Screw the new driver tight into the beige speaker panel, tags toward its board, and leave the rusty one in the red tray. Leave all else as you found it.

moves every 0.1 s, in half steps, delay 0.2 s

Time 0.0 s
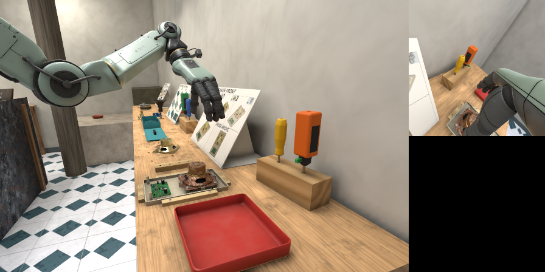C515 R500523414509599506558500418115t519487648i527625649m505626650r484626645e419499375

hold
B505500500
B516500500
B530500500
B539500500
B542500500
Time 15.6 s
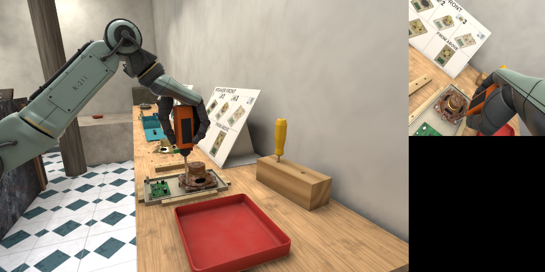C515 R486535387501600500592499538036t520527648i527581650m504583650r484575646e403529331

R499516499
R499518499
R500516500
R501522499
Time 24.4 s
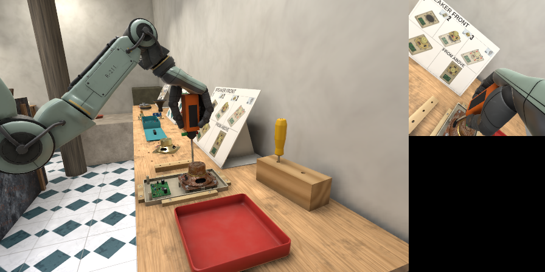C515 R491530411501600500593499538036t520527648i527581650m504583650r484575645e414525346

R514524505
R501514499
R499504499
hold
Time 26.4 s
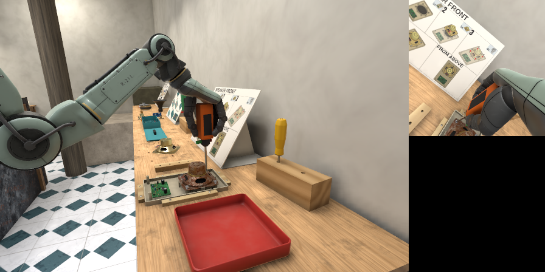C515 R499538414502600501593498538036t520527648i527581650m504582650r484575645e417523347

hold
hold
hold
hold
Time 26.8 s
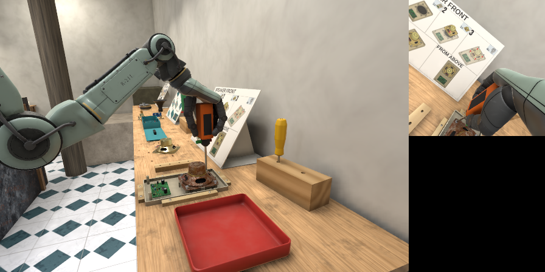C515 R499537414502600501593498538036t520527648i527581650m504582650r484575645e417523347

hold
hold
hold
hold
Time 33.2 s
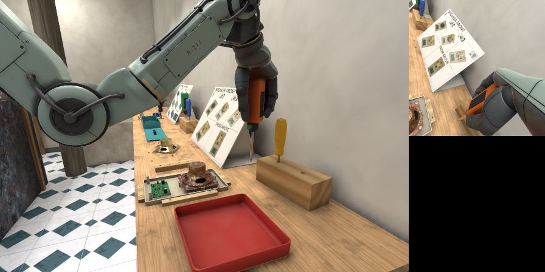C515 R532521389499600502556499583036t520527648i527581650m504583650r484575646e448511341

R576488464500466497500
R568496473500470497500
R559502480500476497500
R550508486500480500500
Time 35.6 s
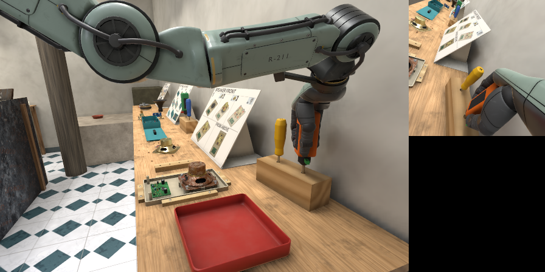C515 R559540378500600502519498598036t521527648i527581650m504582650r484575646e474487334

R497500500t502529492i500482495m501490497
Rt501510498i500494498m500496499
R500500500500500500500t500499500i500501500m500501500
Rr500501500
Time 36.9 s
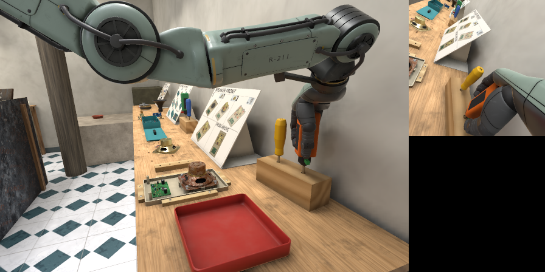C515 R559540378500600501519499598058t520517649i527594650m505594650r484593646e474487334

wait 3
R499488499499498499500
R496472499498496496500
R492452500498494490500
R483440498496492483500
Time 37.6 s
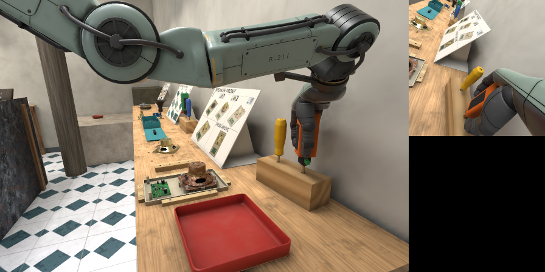C515 R559538378501600501518499598057t520518649i527594650m505594650r484594646e473488334

R477436498495494479500
R473438500495496479500
R470440503496496480500t500498500i500502500m500502500r500502500
R469440504498498479500t500495500i500505500m500505500r500506500
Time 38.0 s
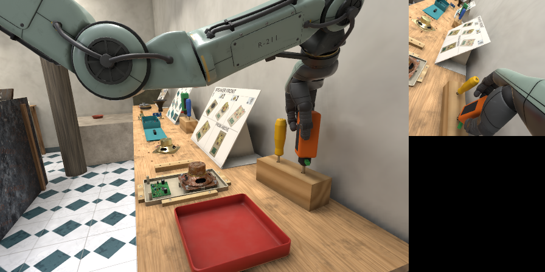C515 R556525377515599499513499599057t520518649i527594650m505594650r484594646e467495335

R465446506496500480500t500495500i500505500r500506500
R462462509497502486500
R455482516498506490500t500498500
R438504527498514490500
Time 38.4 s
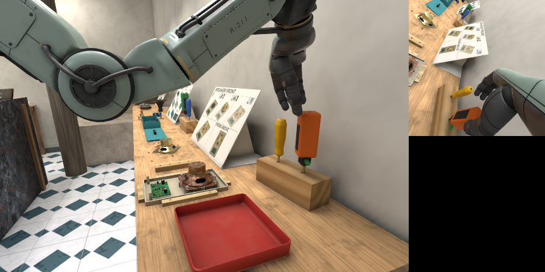C515 R550514378529596497512500599065t520515649i527598650m505598650r484599646e462501336

R421522536497520486500
R411534544494524483500
R409542547494526483500
R411546544494526483500
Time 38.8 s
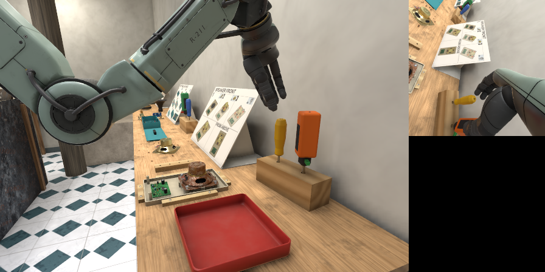C515 R537514383537592492522500598067t520513649i527599650m505599650r484600646e448511339

R414548544492526482500
R417548543492526482500
R418550542491526483500
R423550540491524483500
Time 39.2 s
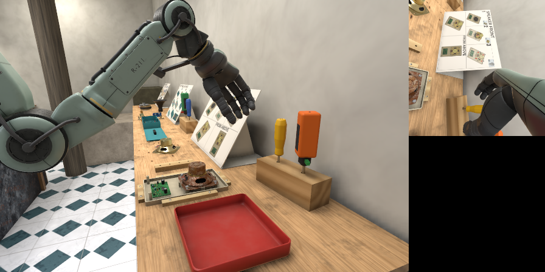C515 R518523392546586479542500591067t520513649i527599650m505599650r484600646e423523341

R425550540489522485500
R425554537488524486500
R427560536488524486500
R438564530488522486500
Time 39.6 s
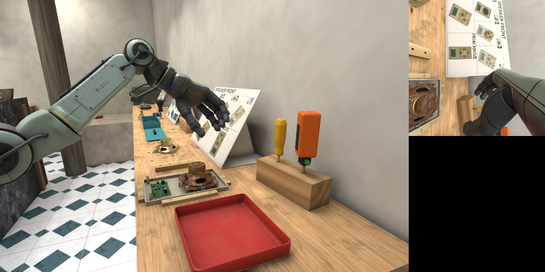C515 R501534401551578463558500581067t520513649i527599650m505599650r484600646e406527339

R450564522490520488500
R471552508493514493500
R491536498496508499500
R500520494
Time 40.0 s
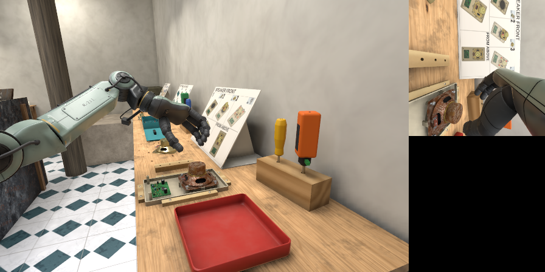C515 R487547407551568448572499570067t520513649i527599650m505599650r484600646e400528340

R503506497500500500500
hold
R500500500
hold
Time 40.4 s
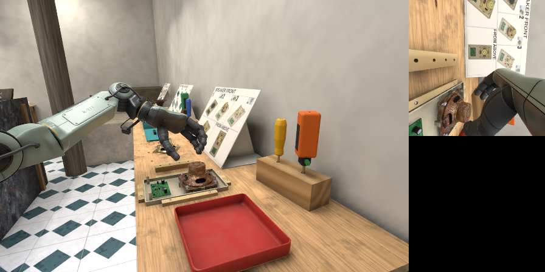C515 R486552406550567445574500567067t520513649i527599650m505599650r484600646e399528340

R503506497
R507514493
R509522487
R512528484
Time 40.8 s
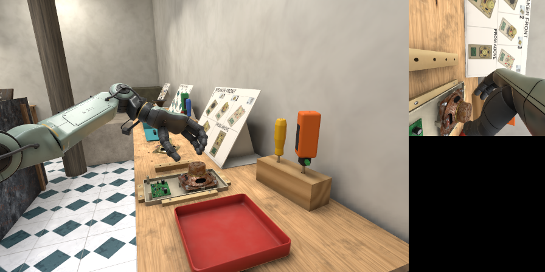C515 R486554406550567445574500567067t520513649i527599650m505599650r484600646e399528339

R516530482
R518530481
R515524484
R511516488
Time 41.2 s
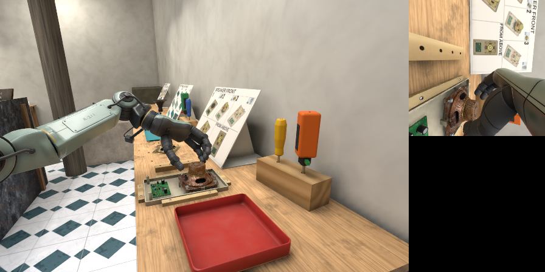C515 R490560402550567445574500567067t520513649i527599650m505599650r484600646e399529337

R505508491
hold
R500500500
Rt500501500m500498500r500499500
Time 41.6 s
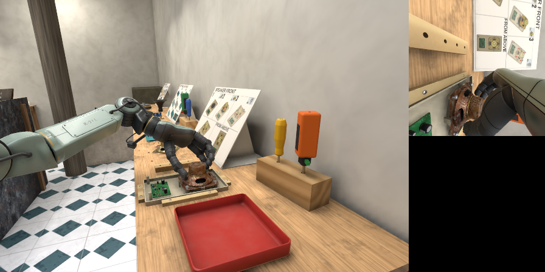C515 R491562400550567445574500567067t520513649i527599650m505599650r484600646e398529335

Rt500505500i500496500m500495500r500495500
Rm500495500
Rt500504500i500495500m500494500r500495500
Rt500504500i500495500m500494500r500495500
Rt500504500i500494500m500494500r500495500
Rt500504500i500494500m500494500r500495500
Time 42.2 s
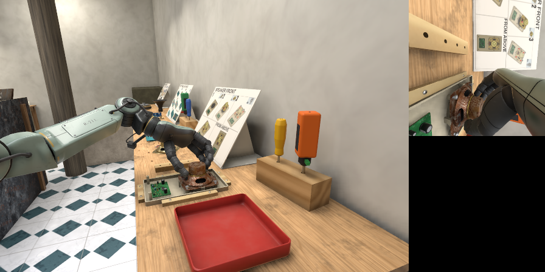C515 R491562400550567445574500567058t520517649i527595650m505594650r484595646e398529335

Rt499504500i500494500m500500499r500495500
Rt499504500i500497500r500495500
Rt500511498i500493498m500495498r500493500
Rt502527494i500484496m500489498
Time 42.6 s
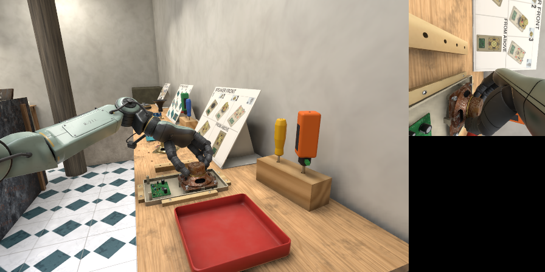C515 R491562400550567445574500567049t520521649i527589650m505588650r484589646e398529335

Rt504540487i500476493m500486496
Rt504540487i500476494m500487497
Rt504541486i500475493m501485496r500498500
Rt503540487
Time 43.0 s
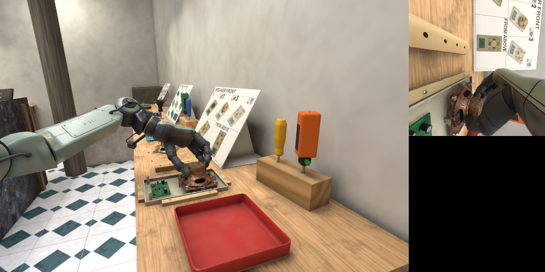C515 R491562400550567445574500567045t520524649i527588650m505588650r484582646e398529335

Rt503539487i499474493
hold
hold
R500496500
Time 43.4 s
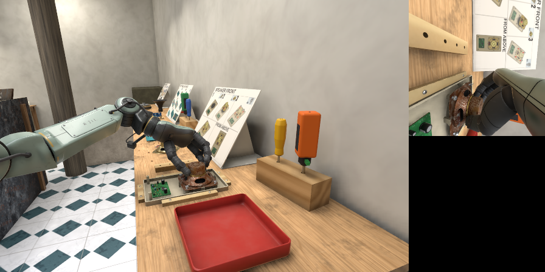C515 R491562400550567445574500567044t520525649i527588650m506588650r484580646e398529335

R501490501
R501478501
R501464499
R504452484
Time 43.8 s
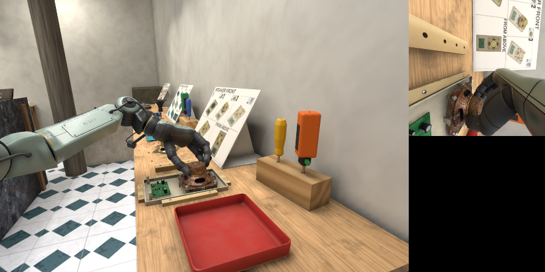C515 R491562400550567445574500567044t520525649i527588650m505588650r484580646e398529335

R508446467
R516452441
R523464418
R528474404
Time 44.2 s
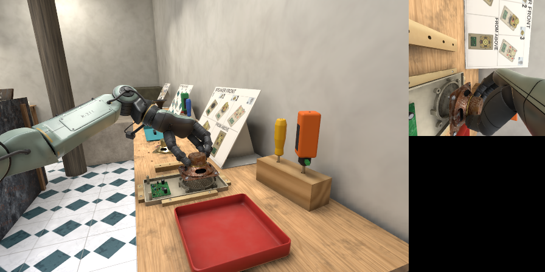C515 R493551395550567445574500567044t521525649i527588650m505588650r484580646e398529332

R530480402
R528486404
R528492404
R528498404
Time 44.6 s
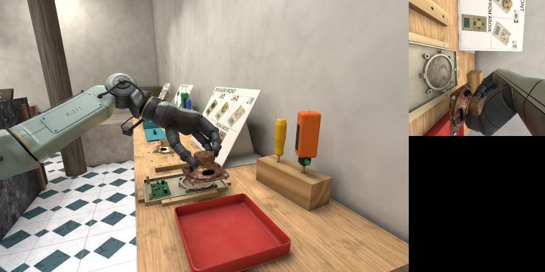C515 R499546374550567445574500567044t521525649i527588650m505588650r484580646e392530324

R528504404
R524518414
R520532431
R511534456
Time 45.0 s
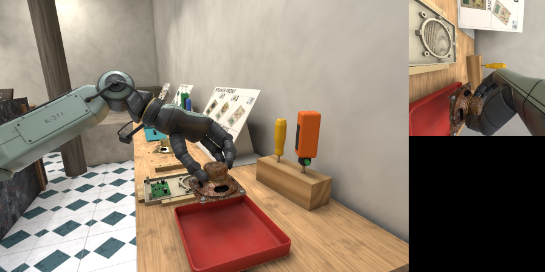C515 R505546355550567445574500567044t521525649i527588650m505588650r484580646e387530320

R503530481
R500518497
hold
hold
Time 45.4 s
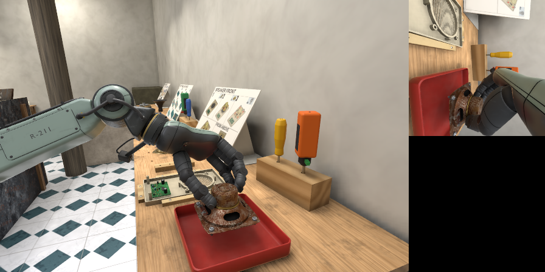C515 R508554344550567445574500567044t521525649i527588650m505588650r484580646e382529319

hold
R500508500500498500500
R501516501500496500500t502539487m500483495
R500526500500496500500
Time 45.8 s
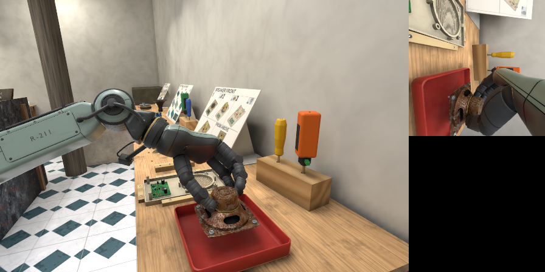C515 R508554345550567445574500567044t521525649i527588650m505588650r484580646e382529319

R500530500
R500526500
R500518500
R499514501
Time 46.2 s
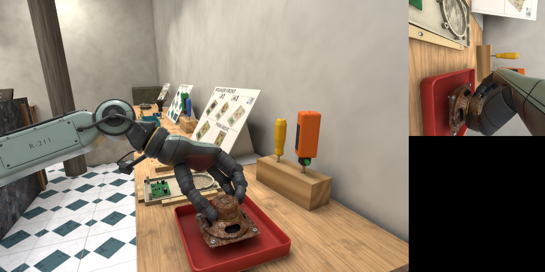C515 R508560345551567446572500569044t521525649i527588650m505588650r484580646e381529319

R499512501
R499508501
R500506500
hold
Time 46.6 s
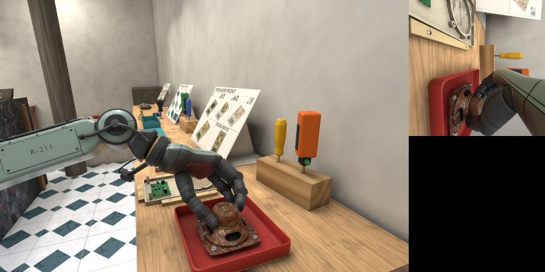C515 R508564345551567446572500569044t521525649i527588650m505588650r484580646e380529318

hold
R499502499t501530492i500480496m501487496
Rt500510498i500493499m500496499
Rt500499500i500501500m500501500
Rr500501500
Ri500501500r500502500
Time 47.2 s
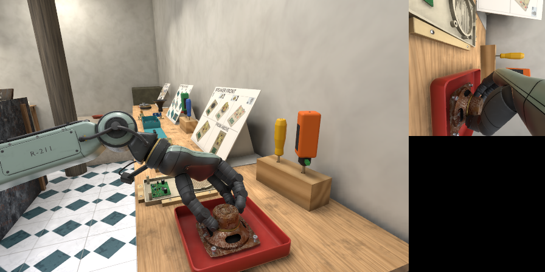C515 R508564345551567446572500569045t520524649i527589650m505589650r484580646e380529318

R500500500t501500500m500501500
Rt500498500i500502500m500502500r500504500
Rt500493500i500506500m500506500r500508500
Rt499490500i500511500m500508500r500514500
Rm501507500r500514500
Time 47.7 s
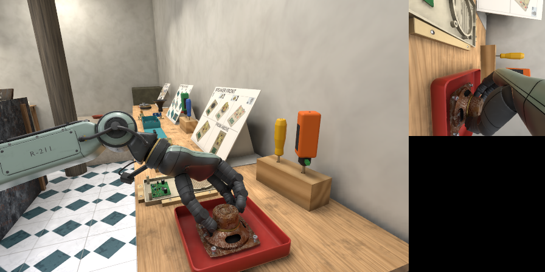C515 R508564345551567446572500569050t520522649i527591650m504591650r484583646e380529318

Rt500496500i500504500
Ri500499500
Rt500501500i500498500
hold
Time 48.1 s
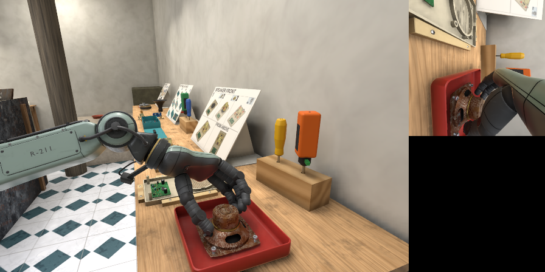C515 R508564345551567446572500569068t520513649i527601650m505599650r484599646e380529318

hold
R495488506
R489474512t500499500r500501500
R481460518
R476452527
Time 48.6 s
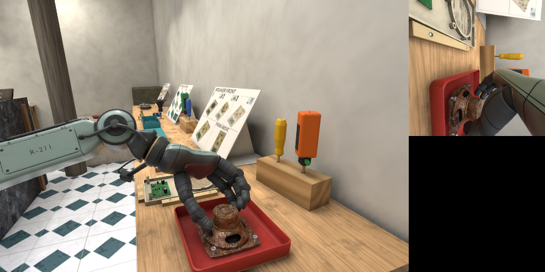C515 R507562346551567446572500569067t520513649i527599650m505599650r484599646e380529318

R471458544501498501500
R467470560501496501500
R461480578500496500500
R456486590500494500500
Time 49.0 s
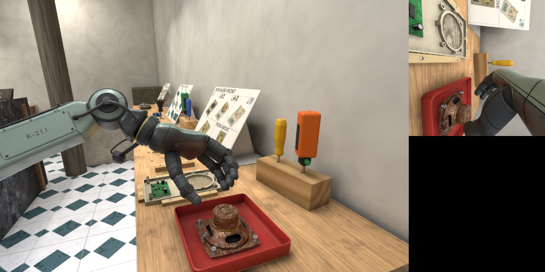C515 R501553353552567447572500570067t520513649i527599650m505599650r484600646e380529317

R455490597500494500500
R455492597500494500500
R455494597500494503500
R456496598500492503500
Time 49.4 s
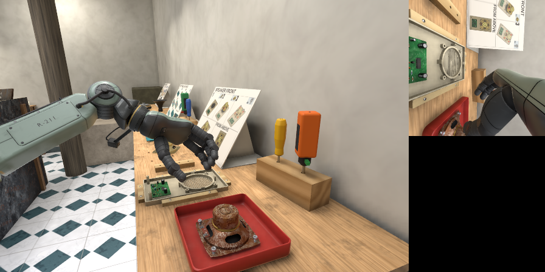C515 R492550373555567449569499573067t520513649i527599650m505599650r484600646e385529317

R455496600501492501500
R455496600501494501500
R456496598501494501500
R456498598501492501500
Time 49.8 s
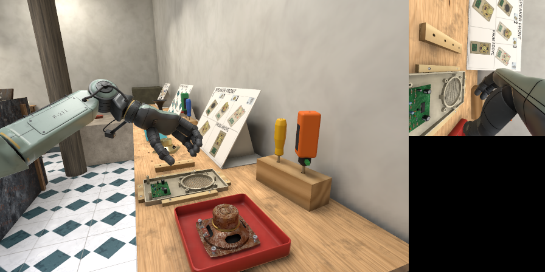C515 R482549395557567452565499576067t520513649i527599650m505599650r484600646e391530323

R455498597499492501500
R455498597499494501500
R456498598501494501500
R456500598501492501500
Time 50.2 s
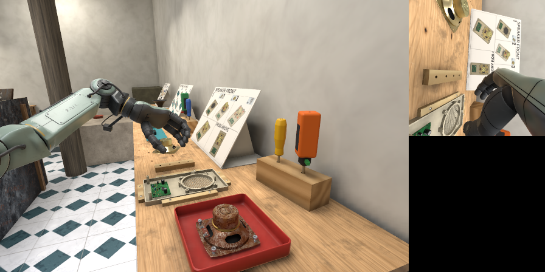C515 R472549417559566454561500579067t520513649i527599650m505599650r484600646e396529336

R458500597501492501500
R458500597501492501500
R456500598501492501500
R456500598501492501500
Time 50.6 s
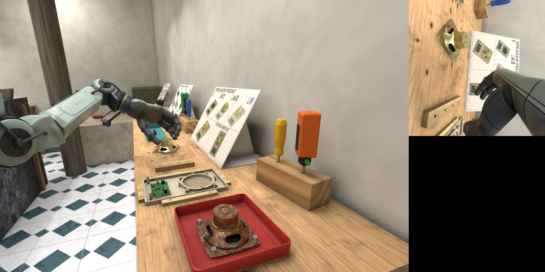C515 R461549442562566458556500583067t520513649i527599650m505599650r484600646e397524356

R456502598501492501500
R458504597501492501500
R459504598501492501500
R460508597501492501500
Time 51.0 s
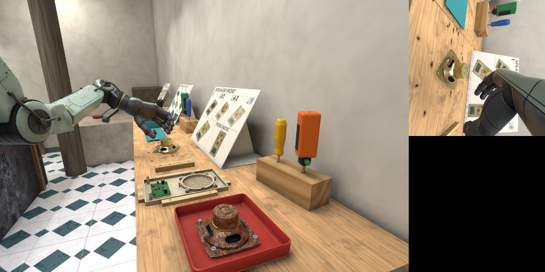C515 R453549461564566460553500585067t520513649i527599650m505599650r484600646e396519369

R467514589503492503500
R478518575503492503500
R492520547
R501520520
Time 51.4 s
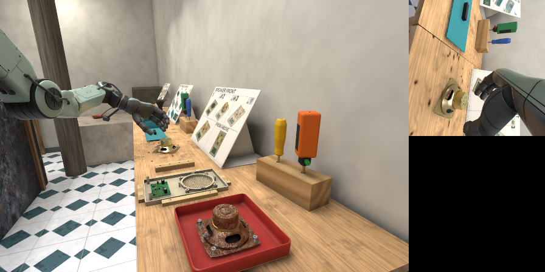C515 R444552483565566464548501588067t520513649i527599650m505599650r484600646e393505390

R504514504
hold
hold
R500500500500498500500
